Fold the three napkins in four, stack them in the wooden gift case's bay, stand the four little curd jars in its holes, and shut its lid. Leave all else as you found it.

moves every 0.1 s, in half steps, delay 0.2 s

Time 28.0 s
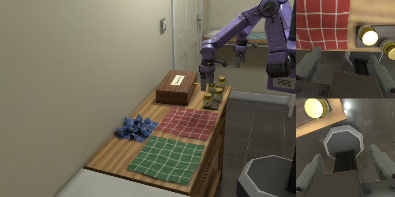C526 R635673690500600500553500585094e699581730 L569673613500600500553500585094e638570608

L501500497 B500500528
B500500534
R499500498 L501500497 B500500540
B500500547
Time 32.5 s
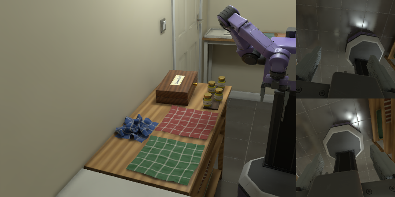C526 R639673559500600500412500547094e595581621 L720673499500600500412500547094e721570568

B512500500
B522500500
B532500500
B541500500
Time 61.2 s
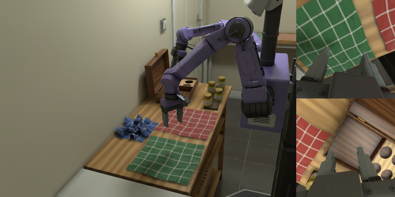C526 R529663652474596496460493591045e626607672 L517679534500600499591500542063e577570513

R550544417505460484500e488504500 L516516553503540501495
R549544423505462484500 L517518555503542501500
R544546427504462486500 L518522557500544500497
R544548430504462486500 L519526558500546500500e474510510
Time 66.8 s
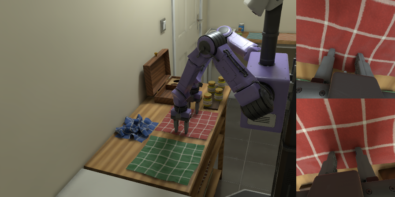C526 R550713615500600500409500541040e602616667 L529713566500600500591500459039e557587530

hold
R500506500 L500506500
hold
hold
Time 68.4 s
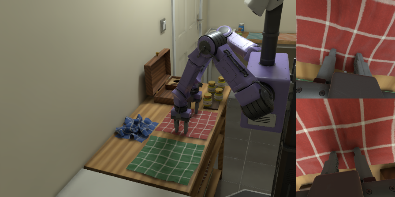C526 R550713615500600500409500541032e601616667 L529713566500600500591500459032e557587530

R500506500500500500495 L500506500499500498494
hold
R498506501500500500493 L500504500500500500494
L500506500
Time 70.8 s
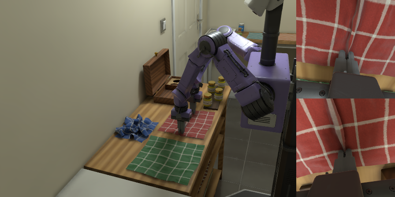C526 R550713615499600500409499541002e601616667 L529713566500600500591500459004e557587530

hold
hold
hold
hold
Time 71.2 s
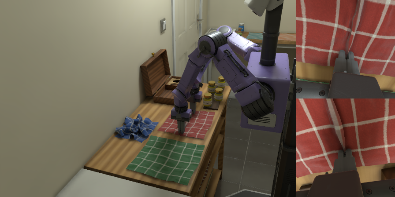C526 R550713615499600500409499541002e601616667 L529713566500600500591500459004e557587530

hold
hold
hold
hold
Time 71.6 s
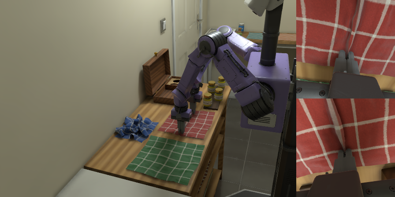C526 R550713615499600500409499541002e601616667 L529713566500600500591500459004e557587530

hold
hold
hold
hold
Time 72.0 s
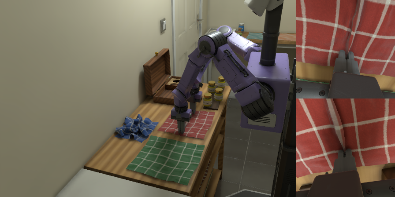C526 R550713615499600500409500541002e601616667 L529713566500600500591500459004e557587530

hold
hold
hold
hold
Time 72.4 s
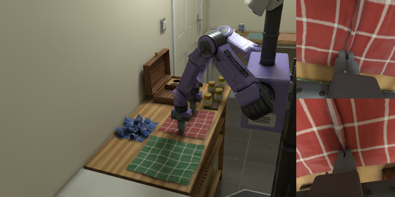C526 R550713615499600500409500541002e601616667 L529713566500600500591500459004e557587530

hold
hold
hold
R498508501
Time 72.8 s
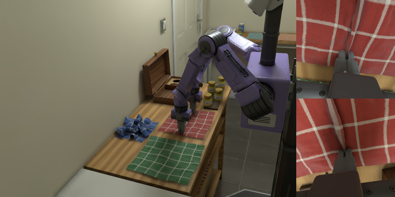C526 R550713615499600500409499541002e601616667 L529713566500600500591500459004e557587530

hold
R498506501
hold
hold
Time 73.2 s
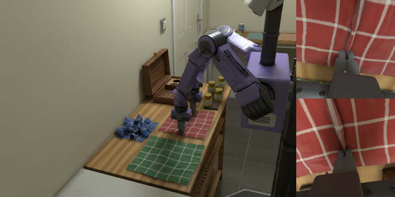C526 R550713615500600500409499541002e601616666 L529713566500600500591500459004e557587530

hold
hold
hold
hold
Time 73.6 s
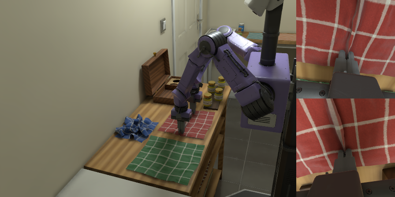C526 R550713615500600500409499541002e601616666 L529713566500600500591500459004e557587530

hold
hold
hold
hold
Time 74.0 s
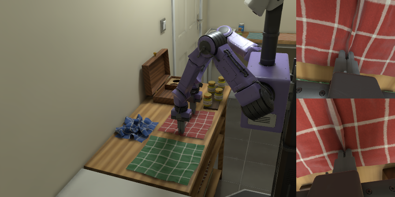C526 R550713615500600500409499541002e601616666 L529713566500600500591500459004e557587530

hold
hold
hold
hold
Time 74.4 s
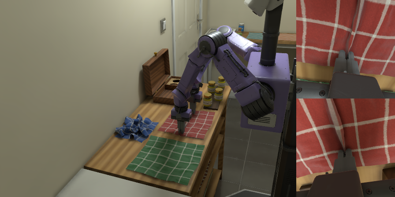C526 R550713615500600500409499541002e601616666 L529713566500600500591500459004e557587530

hold
hold
hold
hold
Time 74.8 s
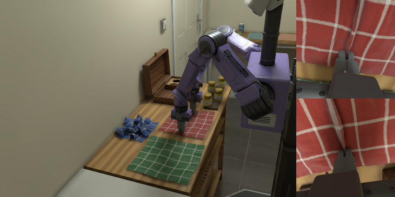C526 R550713615500600500409499541002e601616666 L529713566500600500591500459004e557587530

hold
hold
hold
hold
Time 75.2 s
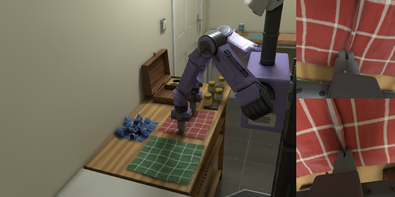C526 R550713615500600500409499541002e601616666 L529713566500600500591500459004e557587530

hold
hold
hold
hold
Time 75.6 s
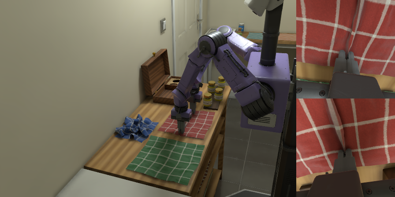C526 R550713615500600500409499541002e601616666 L529713566500600500591500459004e557587530

hold
hold
hold
hold
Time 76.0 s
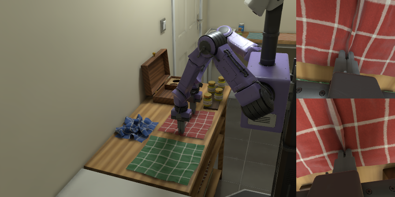C526 R550713615500600500409499541002e601616666 L529713566500600500591500459004e557587530

hold
hold
hold
hold
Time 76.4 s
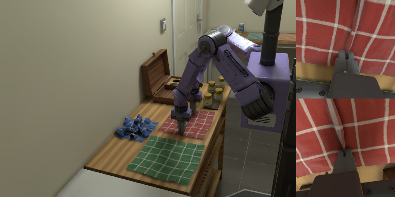C526 R550713615500600500409499541002e601616666 L529713566500600500591500459004e557587530

hold
hold
hold
hold
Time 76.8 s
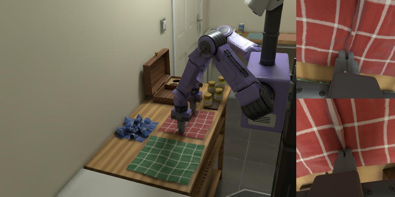C526 R550713615500600500409499541002e601616666 L529713566500600500591500459004e557587530

hold
hold
hold
hold
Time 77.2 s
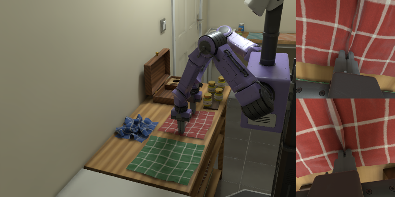C526 R550713615500600500409499541002e601616666 L529713566500600500591500459004e557587530

hold
hold
hold
hold
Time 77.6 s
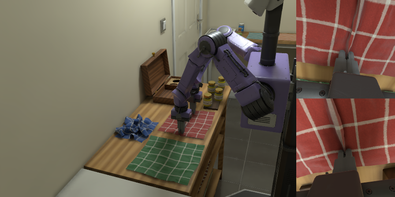C526 R550713615500600500409499541002e601616666 L529713566500600500591500459004e557587530

hold
hold
hold
hold
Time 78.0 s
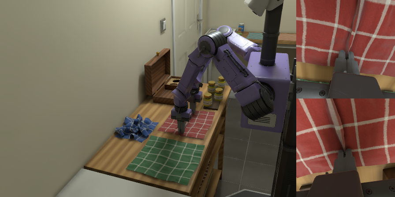C526 R550713615500600500409499541002e601616666 L529713566500600500591500459004e557587530

hold
hold
hold
hold
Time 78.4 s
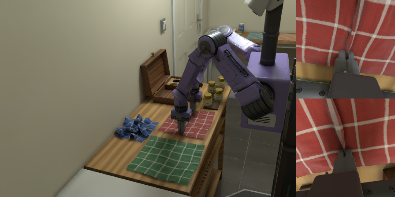C526 R550713615500600500409499541002e601616666 L529713566500600500591500459004e557587530

hold
hold
hold
hold
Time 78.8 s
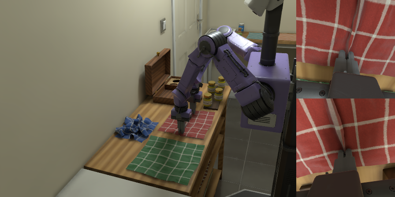C526 R550713615500600500409499541002e601616666 L529713566500600500591500459004e557587530

hold
hold
hold
hold
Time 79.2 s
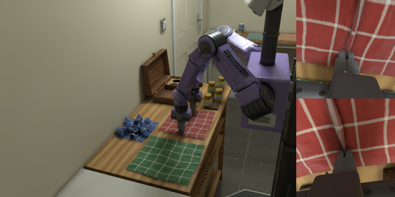C526 R550713615500600500409499541002e601616666 L529713566500600500591500459004e557587530

hold
hold
hold
hold
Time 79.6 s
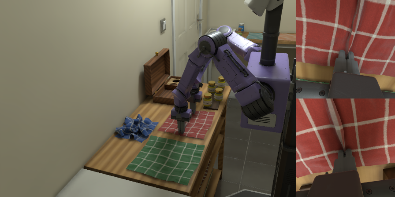C526 R550713615500600500409499541002e601616666 L529713566500600500591500459004e557587530

hold
hold
hold
hold
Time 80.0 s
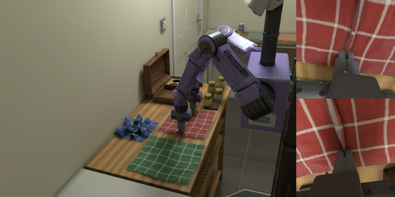C526 R550713615500600500409499541002e601616666 L529713566500600500591500459004e557587530

hold
hold
hold
hold
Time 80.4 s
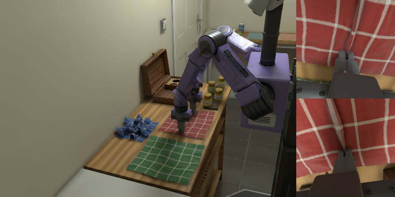C526 R550713615500600500409499541002e601616666 L529713566500600500591500459004e557587530

hold
hold
hold
hold
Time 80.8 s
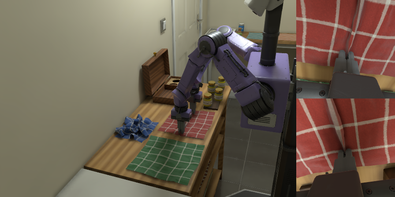C526 R550713615500600500409499541002e601616666 L529713566500600500591500459004e557587530

hold
hold
hold
hold
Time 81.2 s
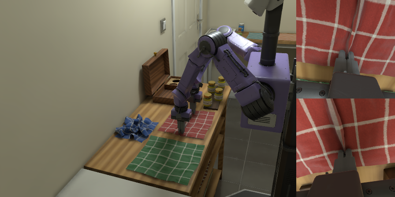C526 R550713615500600500409499541002e601616666 L529713566500600500591500459004e557587530

hold
hold
hold
hold
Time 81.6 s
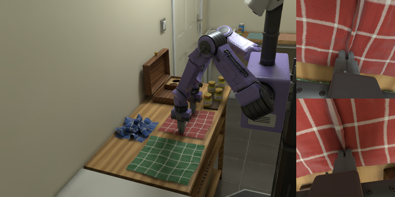C526 R550713615500600500409499541002e601616666 L529713566500600500591500459004e557587530

hold
hold
hold
hold
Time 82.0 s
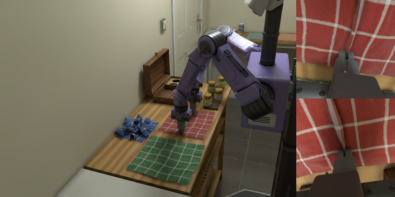C526 R550713615500600500409499541002e601616666 L529713566500600500591500459004e557587530

hold
hold
hold
hold
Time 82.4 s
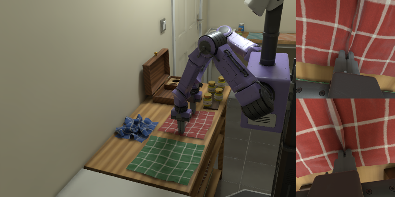C526 R550713615500600500409499541002e601616666 L529713566500600500591500459004e557587530

hold
hold
hold
hold
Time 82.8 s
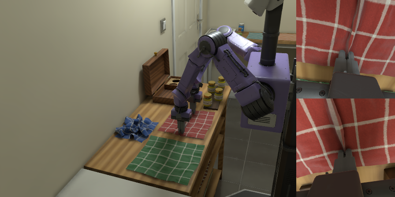C526 R550713615500600500409499541002e601616666 L529713566500600500591500459004e557587530

hold
hold
hold
hold
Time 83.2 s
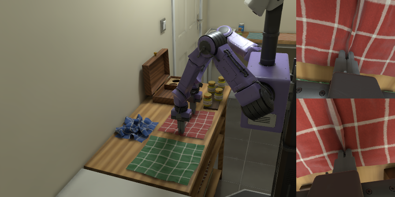C526 R550713615500600500409499541002e601616666 L529713566500600500591500459004e557587530

hold
hold
hold
hold
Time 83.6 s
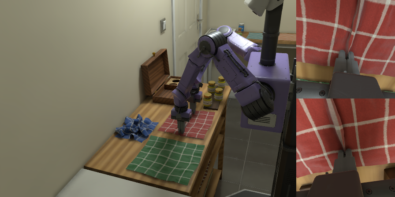C526 R550713615500600500409499541002e601616666 L529713566500600500591500459004e557587530

hold
hold
hold
hold
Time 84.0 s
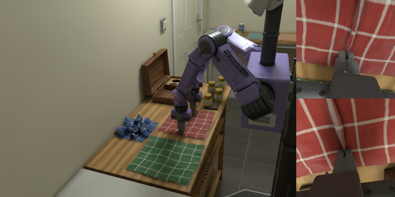C526 R550713615500600500409499541002e601616666 L529713566500600500591500459004e557587530

hold
hold
hold
hold
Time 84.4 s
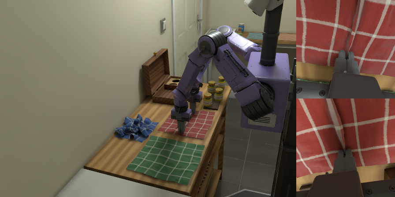C526 R550713615500600500409499541002e601616666 L529713566500600500591500459004e557587530

hold
hold
hold
hold
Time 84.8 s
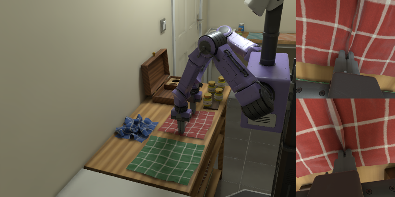C526 R550713615500600500409499541002e601616666 L529713566500600500591500459004e557587530

hold
hold
hold
hold
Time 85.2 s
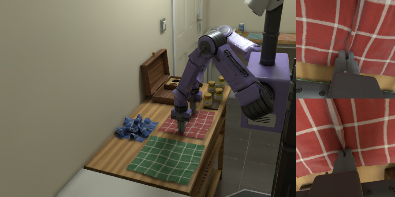C526 R550713615500600500409499541002e601616666 L529713566500600500591500459004e557587530

R498496501 L497496499
R498486501 L497486499
R498468501 L497468499502498499495
R498452501 L497452499
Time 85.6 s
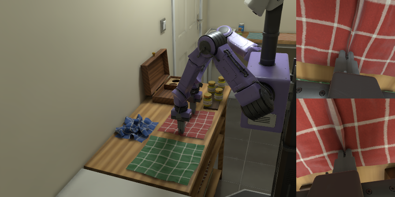C526 R550713615500600500409500541002e602616666 L528712566500600500591500459003e557587530

R496438500 L496438497
R491432500499500498500e518474499 L490432499500500500500
R483430503e514476497 L482430501
R477430504e510476494 L474432503
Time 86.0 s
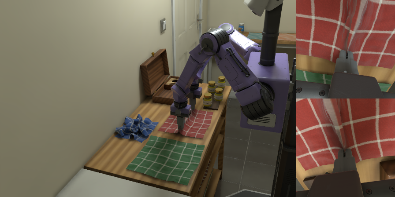C526 R549704615499600500409499541002e604612667 L528704565500600501591500459002e559582525

R470432503e504476491 L467432502
R463434504e498476488 L461434503
R459438504e492482486 L456438504
R456440506 L453440506
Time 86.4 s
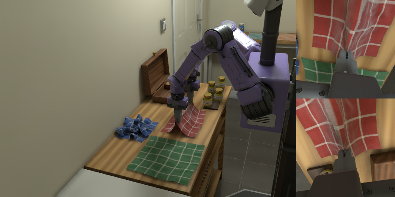C526 R546695615500600499409500541002e606609666 L524694566500600500591500459002e561579521

R451446507 L448446506
R446450509 L445450508
R440460511 L439460509
R436470513 L435470511
